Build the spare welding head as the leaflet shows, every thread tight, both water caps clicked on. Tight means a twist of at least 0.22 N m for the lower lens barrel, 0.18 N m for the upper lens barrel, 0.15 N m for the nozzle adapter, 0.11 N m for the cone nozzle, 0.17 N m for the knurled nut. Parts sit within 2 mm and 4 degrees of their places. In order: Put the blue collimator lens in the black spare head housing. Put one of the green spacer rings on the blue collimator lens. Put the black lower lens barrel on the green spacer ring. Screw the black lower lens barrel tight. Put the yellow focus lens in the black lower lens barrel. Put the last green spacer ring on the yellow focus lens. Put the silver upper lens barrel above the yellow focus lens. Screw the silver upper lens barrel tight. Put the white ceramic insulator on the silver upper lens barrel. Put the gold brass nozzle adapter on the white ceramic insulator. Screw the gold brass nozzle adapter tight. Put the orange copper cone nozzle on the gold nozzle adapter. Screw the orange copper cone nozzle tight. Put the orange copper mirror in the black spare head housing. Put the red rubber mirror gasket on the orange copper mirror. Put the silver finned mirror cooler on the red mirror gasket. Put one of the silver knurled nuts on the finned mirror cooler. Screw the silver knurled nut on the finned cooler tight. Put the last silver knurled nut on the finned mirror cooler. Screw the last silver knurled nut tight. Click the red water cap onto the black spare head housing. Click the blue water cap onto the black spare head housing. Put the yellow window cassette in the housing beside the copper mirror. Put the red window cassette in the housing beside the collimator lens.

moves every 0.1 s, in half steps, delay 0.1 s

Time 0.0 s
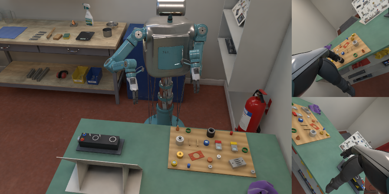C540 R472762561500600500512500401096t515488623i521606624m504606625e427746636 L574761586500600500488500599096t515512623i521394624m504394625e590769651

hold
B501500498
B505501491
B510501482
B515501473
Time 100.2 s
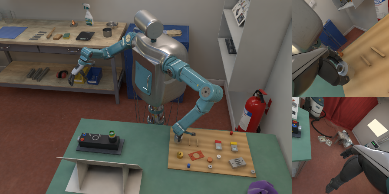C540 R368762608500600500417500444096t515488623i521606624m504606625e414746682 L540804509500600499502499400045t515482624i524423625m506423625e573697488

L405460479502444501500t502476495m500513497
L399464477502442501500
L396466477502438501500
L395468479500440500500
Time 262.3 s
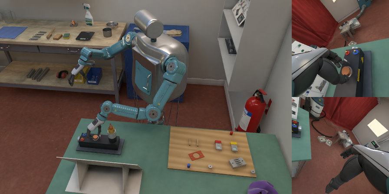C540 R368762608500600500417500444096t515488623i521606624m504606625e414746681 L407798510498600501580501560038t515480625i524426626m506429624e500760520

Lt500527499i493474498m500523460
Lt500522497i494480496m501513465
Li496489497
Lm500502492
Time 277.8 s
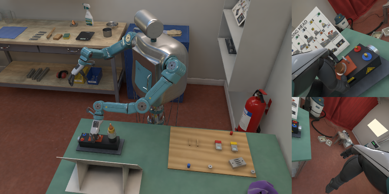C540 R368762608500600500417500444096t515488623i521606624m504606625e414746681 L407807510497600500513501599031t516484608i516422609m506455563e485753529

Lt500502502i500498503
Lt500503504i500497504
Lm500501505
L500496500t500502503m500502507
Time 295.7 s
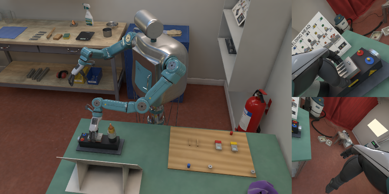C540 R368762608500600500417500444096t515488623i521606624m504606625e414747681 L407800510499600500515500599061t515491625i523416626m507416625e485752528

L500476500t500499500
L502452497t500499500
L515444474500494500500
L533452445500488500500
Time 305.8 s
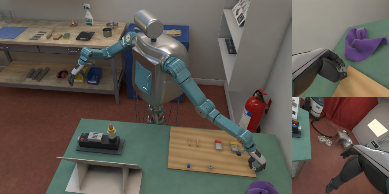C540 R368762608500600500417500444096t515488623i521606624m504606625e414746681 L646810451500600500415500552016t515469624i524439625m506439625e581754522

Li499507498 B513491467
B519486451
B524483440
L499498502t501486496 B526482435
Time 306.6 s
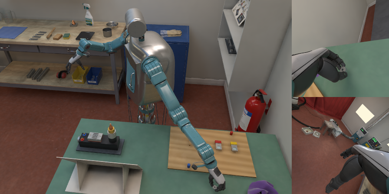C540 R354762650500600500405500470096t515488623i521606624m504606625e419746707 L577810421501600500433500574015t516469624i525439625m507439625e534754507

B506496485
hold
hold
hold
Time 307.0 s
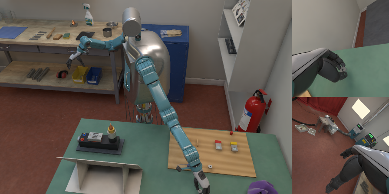C540 R353762659500600500403500476096t515488623i521606624m504606625e421746713 L561810418501600500437500578015t516469624i525439625m507439625e524754506

hold
hold
L479490514500512500500
L454478530500524500500
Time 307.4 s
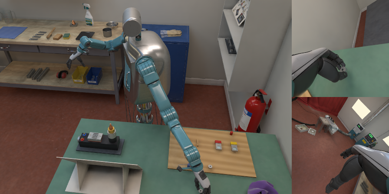C540 R353762659500600500403500475096t515488623i521606624m504606625e421746713 L562810418500600500437500578015t516469624i525439626m507439625e524754506

L430470547500534500500t502487496i498508497
L417464555500540500500
L411462560502542501500
L411462560502542501500
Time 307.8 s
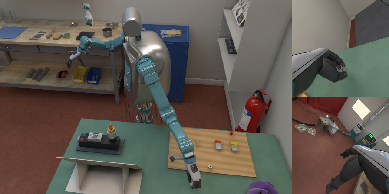C540 R353762659500600500403500475096t515488623i521606624m504606625e421746713 L549804427501600499456501590015t516469624i524439625m507439625e524764520

L410464557502544501500
L407464557502546501500
L407468557502546501500
L406472556502546501500
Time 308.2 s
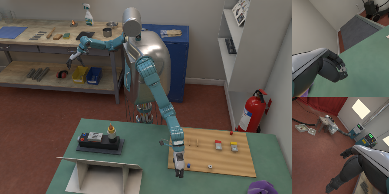C540 R353762659500600500403500475096t515488623i521606624m504606625e421746713 L530796439501600499487501599015t516469624i524439625m507439625e524768532

L404474555503544502500
L403476553503542502500
L401480552502540501500
L400482554502538501500
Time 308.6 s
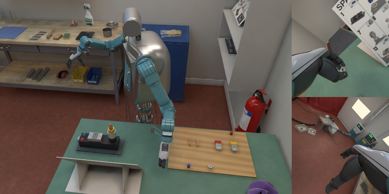C540 R353762659500600500403500475096t515488623i521606624m504606625e421746713 L509790451501600499518500598015t516469624i524439625m507439625e525770539

L400484554502540501500
L399484551502544501500
L399486548502544501500
L398486550502544501500
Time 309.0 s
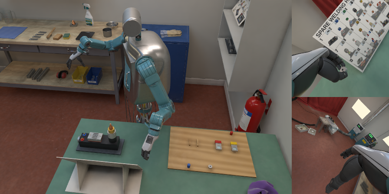C540 R353762659500600500403500475096t515488623i521606624m504606625e421746713 L488786462501600499546500589015t516469624i524439625m507439625e524771542

L398484550500544500500
L399484548500544500500e503492464
L399484548502542501500e500490454
L399486548502540501500
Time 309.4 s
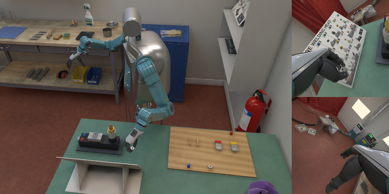C540 R353762659500600500403500475096t515488623i521606624m504606625e421746713 L467783472501600499572500569015t516469624i524439625m507439625e523770537

L398486547502540501500
L398486547502540501500
L399488548502538501500
L401490549502538501500
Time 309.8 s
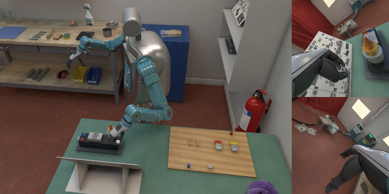C540 R353762659500600500403500475096t515488623i521606624m504606625e421746713 L445780483501600500589499545015t516469624i524439625m507439625e516770527

L403498556502540501500
L406508562502544501500
L420522570502552501500e454502487
L438536573500556503500e467504497
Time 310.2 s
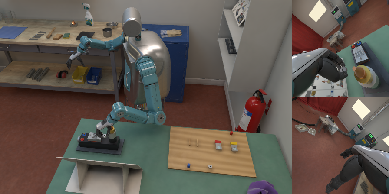C540 R353762659500600500403500475096t515488623i521606624m504606625e421746713 L424780495501600500599499517015t516469624i524439625m507439625e504769518

L464540563500546503500e488504506
L486536545502534501500
L497522523502518501500
hold
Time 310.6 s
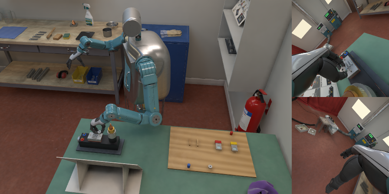C540 R353762659500600500403500475096t515488623i521606624m504606625e421746713 L416787508501600499599499483015t516469624i524439625m507439625e500770518

hold
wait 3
L501500498
hold
hold
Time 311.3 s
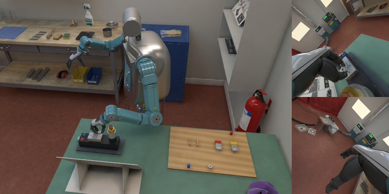C540 R353762659500600500403500475096t515488623i521606624m504606625e421746713 L416788508500600500598500481015t516469624i524439625m507439625e501770519

L500498500500502500500
hold
L500500500
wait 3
L496510502
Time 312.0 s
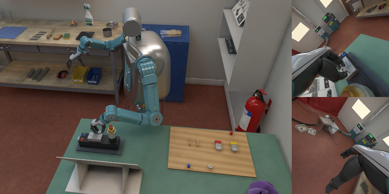C540 R353762659500600500403500475096t515488623i521606624m504606625e421746713 L416788508500600500598500480015t516469624i524439625m507439625e501770518

L495520504
L496522502
L499520502
L500520500
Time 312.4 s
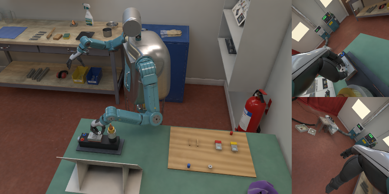C540 R353762659500600500403500475096t515488623i521606624m504606625e421746713 L415792509500600500598500480015t516469624i524439625m507439625e501770519

L500518500
L500512500
Lt500487496
hold
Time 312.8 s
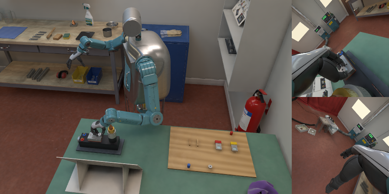C540 R353762659500600500403500475096t515488623i521606624m504606625e421746713 L415795509500600500598500480015t516469624i524439625m507439624e502771520

hold
L501502498500522500500
L501500498500548500500
L500500500501574498500e471472439
L500500500501596498500
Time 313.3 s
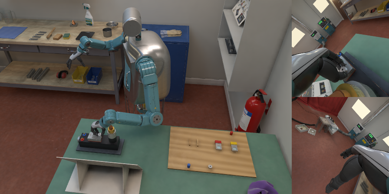C540 R353762659500600500403500475096t515488623i521606624m504606625e421746713 L415795509500600500593500464015t516469624i524439625m507439625e501769516

L500500500500606500500e436458435
L501500498500608500500
L500498500500608500500
L500498500500608500500e422436447
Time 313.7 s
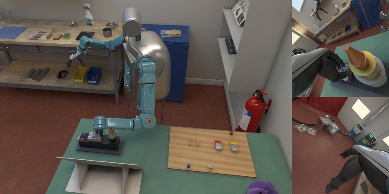C540 R353762659500600500403500475096t515488623i521606624m504606625e421746713 L415795509500600500545500411015t516469624i524439625m507439625e489760503

L500498500500606500500e425422444
L500500500500606500500e424424458
L500500500500606500500e423432475
L500500500500606500500e426438488
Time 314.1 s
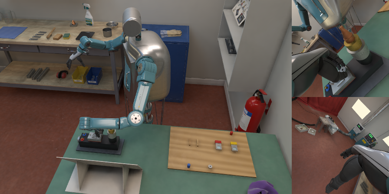C540 R353762659500600500403500475096t515488623i521606624m504606625e421746713 L415795509500600500468500405015t516469624i524439625m507439625e472746493

L498500499500606500500e432442496
L498498499500608500500e439442501
L500498500500608500500e446440501
L500500500500600500500e456442501
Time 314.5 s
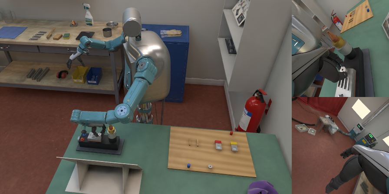C540 R353762659500600500403500475096t515488623i521606624m504606625e421746713 L415795509500600500410500456015t516469624i524439625m507439625e458733492

L501500498500564500500
hold
hold
L500500500500500500500
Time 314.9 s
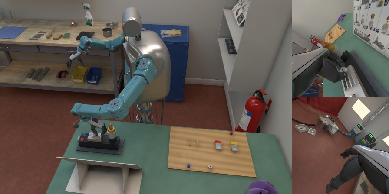C540 R353762659500600500403500475096t515488623i521606624m504606625e421746713 L415795509500600500400500502015t515469624i524440625m507439625e452726492

hold
Lt501490497i499505498m500504498
L500498500500496500500t500497499i500502499m500502499e497492498
L500498500500492500500t500501500i500499500m500499500e497486498
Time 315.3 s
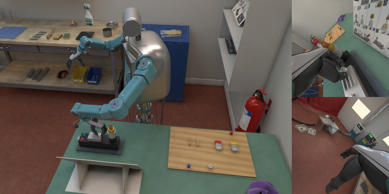C540 R353762659500600500403500475096t515488623i521606624m504606625e421746713 L415795509501600500400501503016t515469624i524440625m507439625e452726492

L500498500499486502500t500501500i500499500m500499500e498486496
L499496502499476502500t500501500i500498500m500498500
L500498503500448500500t500502500i500497500m500498500
L500500503500420500500t500503500i500496500m500497500
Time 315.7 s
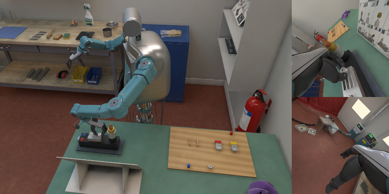C540 R353762659500600500403500475096t515488623i521606624m504606625e421746713 L415794509500600500401500488020t515471624i525437625m507436625e452723491

L502502501500402500500
L500502500500394500500i500497500m500498500e552498472
L500500500500392500500
L500500500502392501500m500499500
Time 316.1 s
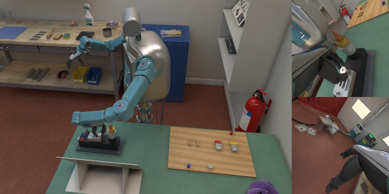C540 R353762659500600500403500475096t515488623i521606624m504606625e421746713 L415794509501600499434500425026t515474624i524434625m507433625e459724487

L500500500502390501500i499499500
L500500500500390500500
L502500501499392502500
L502500501500394503500
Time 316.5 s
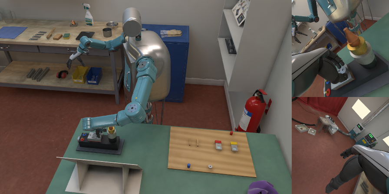C540 R353762659500600500403500475096t515488623i521606624m504606625e421746713 L415794509501600499508499400027t515474624i524432625m507433625e476723480

L502500501500402503500
L500500500500410503500
L502500501500420503500
L500500503502432501500
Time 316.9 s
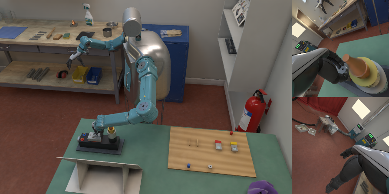C540 R353762659500600500403500475096t515488623i521606624m504606625e421746713 L415794508501600499571499430027t515474624i524432625m507433625e492716477

L500500503502440501500
L500500503500444500500
L500498503502458501500
L499498502502478501500
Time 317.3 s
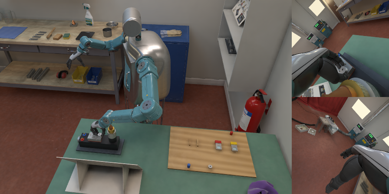C540 R353762659500600500403500475096t515488623i521606624m504606625e421746713 L415794509501600500594499466027t515474624i524432625m507433625e497714477

hold
hold
L500500500500502500500i500499500
L500500500500504500500t501495500i500503500m500505500
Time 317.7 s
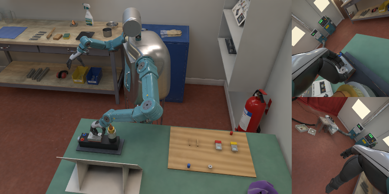C540 R353762659500600500403500475096t515488623i521606624m504606625e421746713 L415794509500600500596500471027t515474624i524432625m507433625e497714477

L500500500500508500500
L498500499500514500500m500505500
L498500499500520500500t500499500i500504500m500505500
L500502500500536500500t500501500m499500500
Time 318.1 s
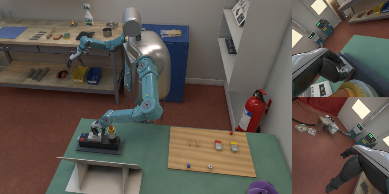C540 R353762659500600500403500475096t515488623i521606624m504606625e421746713 L415794509500600500593500464020t516471624i523435625m507437625e497714477

L500502500498550499500i500504501m500499500
L500502500500556500500i500502501
L501500498500568500500t500494499i500501499m500504499
L500500500500584500500t500489498i499504498m500507498
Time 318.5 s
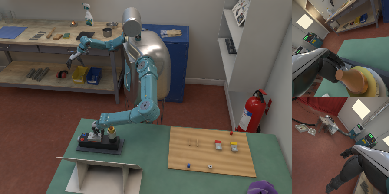C540 R353762659500600500403500475096t515488623i521606624m504606625e421746713 L415795509501600500574499433020t516472624i524437626m506437626e494715477

L500500500500596500500t501485496i499507497m499509497
L500500500502604501500e425532515
L502500501500608500500t500487496i499507498m500508497
L500498503500610500500
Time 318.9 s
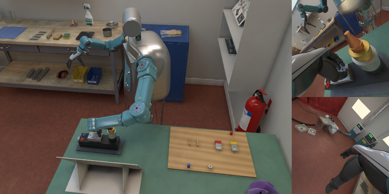C540 R353762659500600500403500475096t515488623i521606624m504606625e421746713 L415795509500600500512500401015t516468624i524437625m506439625e482721479

L502500501498610499500e410516531
L502500501498610499500
L502500501498610499500
L501498498498610499500
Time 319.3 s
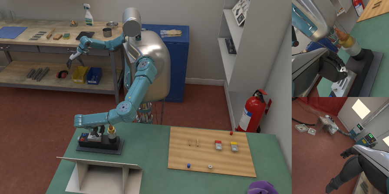C540 R353762659500600500403500475096t515488623i521606624m504606625e421746713 L415794509500600501437501422015t516469624i524438625m506439625e464725485

L501498498497610500500e449494526
L500500500497608500500e460484519
L501498498498588499500e469478511
L501498498500546500500
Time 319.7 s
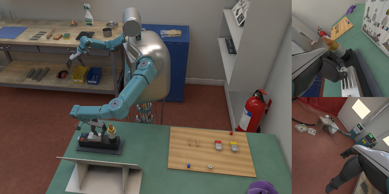C540 R353762659500600500403500475096t515488623i521606624m504606625e421746713 L415794509500600500400500490015t516469624i524438625m506439626e453724491

L501498498500514500500
hold
hold
L501498498500494500500t500492498i499503499m500504498
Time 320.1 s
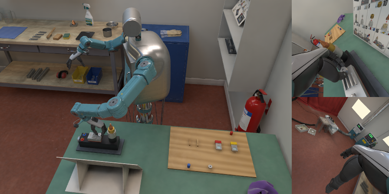C540 R353762659500600500403500475096t515488623i521606624m504606625e421747713 L415794509500600500400500503015t516469624i524438625m506439626e451723491

L501498498500490500500t500499500i500501500m500501500
L501498498500486500500t500501500i500499500m500499500
L500498500500476500500t500501500i500498500m500498500
L500498500500448500500t501502500i500497500m500498500
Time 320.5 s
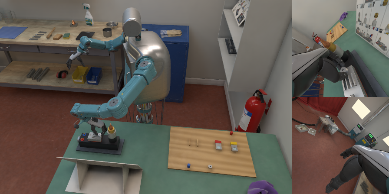C540 R353762659500600500403500475096t515488623i521606624m504606625e421747713 L415794509500600500400500495019t515471625i524437625m506438626e451723491

L498500499500420500500t501502500i500497500m500497500
L501502498500402500500t501504500i500497500m500497500e534498479
L500500500500394500500t500502500m500497500
L500500500500392500500m500497500
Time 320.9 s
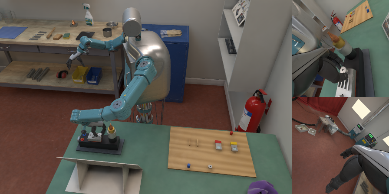C540 R353762659500600500403500475096t515488623i521606624m504606625e421746713 L415794509500600500421500439025t516474625i524434625m506435626e456723488

L502500501500392500500i500499500
L501500498500392500500
L500500500499392502500m500499499e586476468
L500500500500392503500
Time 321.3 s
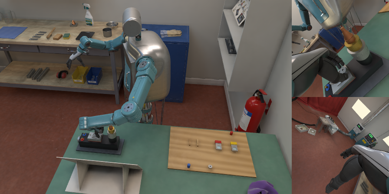C540 R353762659500600500403500475096t515488623i521606624m504606625e421746713 L415794509501600499488499401027t516474625i524433625m506432626e471723482

L500498500500392503500
L502500501502400501500
L502500501502412501500
L502500501499422502500
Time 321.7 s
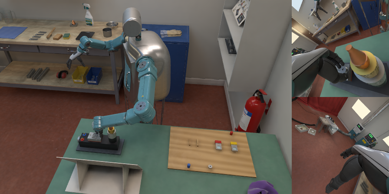C540 R353762659500600500403500475096t515488623i521606624m504606625e421746713 L415794509501600500560499420027t516474625i524433625m506432625e488716477

L500500503499432502500
L500498503500440503500
L500500503502444501500
L499500502502458501500
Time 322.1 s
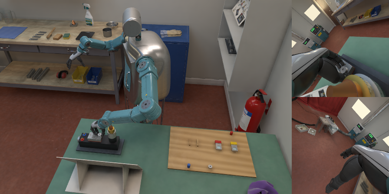C540 R353762659500600500403500475096t515488623i521606624m504606625e421746713 L415794509501600499590499457027t516474625i524433625m506432625e496713476

L497500500502478501500
L500500500
hold
hold
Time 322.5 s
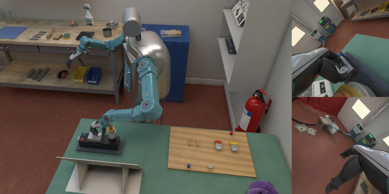C540 R353762659500600500403500475096t515488623i521606624m504606625e421746713 L415794509500600500596500471027t516474625i524433625m506432625e497713476

L500500500500504500500t499494500i500505500m500504500
L500500497500508500500
L498500499500514500500t500494500i500505500m500504500
L500500500500520500500t500500499i500505500m500504500
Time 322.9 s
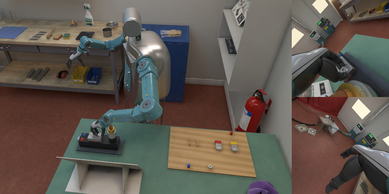C540 R353762659500600500403500475096t515488623i521606624m504606625e421746713 L415794509500600500594500467020t515471625i524436625m506435625e497713476

L500502500500534500500i499500500m500504500
L498502499498548499500m500504500
L500500500500556500500t500495499i499503499m500500499
L501500498500566500500t500490498i500506498m500502498
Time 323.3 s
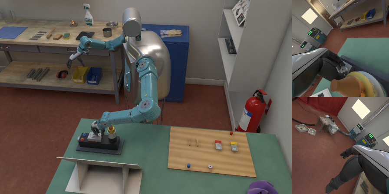C540 R353762659500600500403500475096t515488623i521606624m504606625e421746713 L415794509501600499582499442019t515471624i523436626m506439625e495713476

L502500501500580500500t501485497i499509498m500504498
L502500501500590500500i499510497m500506498
L500500500502600501500
L502500501500608500500t502488496e414526519
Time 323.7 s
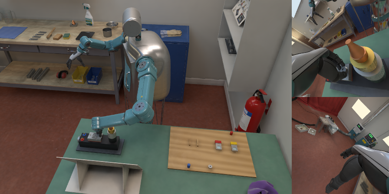C540 R353762659500600500403500475096t515488623i521606624m504606625e421746713 L415794509500600500535500406015t515468624i524437626m506438625e487717477

L502500501500610500500
L502500501498610499500
L502500501498608499500
L503500500498608499500e423504534
